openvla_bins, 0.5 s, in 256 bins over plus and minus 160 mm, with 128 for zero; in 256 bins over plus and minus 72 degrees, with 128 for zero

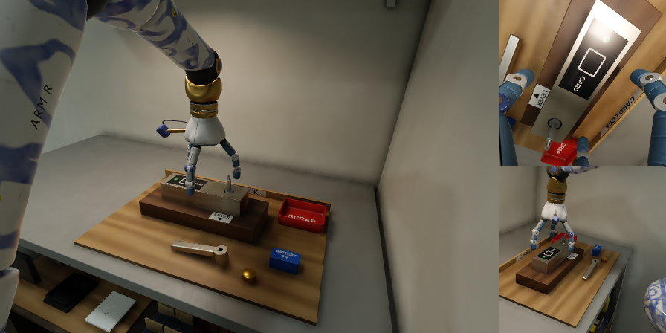R -105 22 633, -4 90 43, 33 -39 86, 130, tips 0 -73 147, 63 36 147, -63 37 147. Camera 411, 4 -90 -43

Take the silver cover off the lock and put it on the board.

127 152 138 128 129 128 183 128 139 128 117 122 128 139 122 128
